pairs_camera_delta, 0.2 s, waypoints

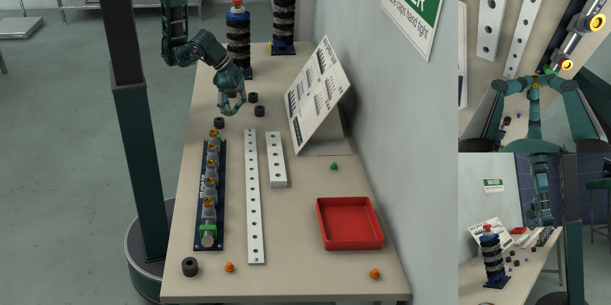R 3 -141 1477, 4 81 58, -99 -3 12, 10, tips 0 -12 152, 12 7 153, -11 6 152. Base. Camera 895, -3 -81 -58

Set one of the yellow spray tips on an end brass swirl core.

position x=-40 y=+9 z=-31 rotation rx=-0.1 ry=+2.0 rz=+2.1 grip=-10 thumb thumb_x=+0 thumb_y=+10 thumb_z=-5 index index_x=-14 index_y=-8 index_z=-8 middle middle_x=+15 middle_y=-8 middle_z=-9 | base forward=+0 left=+0 turn_left=+0.0
